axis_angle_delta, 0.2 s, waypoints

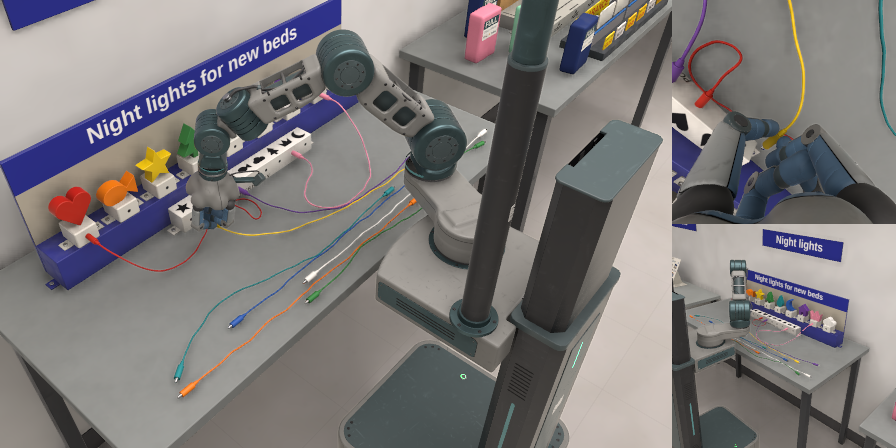R 531 289 67, 14 4 -99, -14 99 2, 3, tips 0 -22 156, -16 0 128, 0 0 145, 22 0 96. Base. Camera -391 924 1056, 49 -56 -67, -75 -66 0

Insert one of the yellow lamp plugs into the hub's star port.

position: 1.6 0.0 -1.7; rotation: 0.44 0.03 -0.90 7.8; gripper: 0.0; thumb: 0.0 1.3 -0.7; index: -0.1 0.0 -0.1; middle: 0.0 -1.2 -1.0; ring: 0.1 0.0 0.2
